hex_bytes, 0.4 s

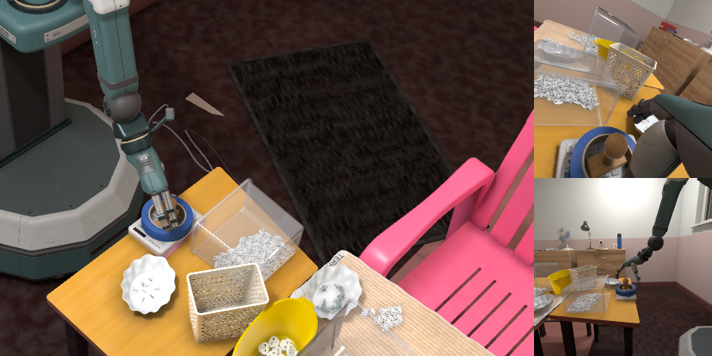R -36 1498 1166, 30 95 4, 25 -4 -97, 96, tips 17 -23 117, 21 116 118, 4 116 120. Camera 1581, 9 76 64, 99 -12 0

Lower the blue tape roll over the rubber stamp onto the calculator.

82B6364A6800800800000800800800800800800800800800
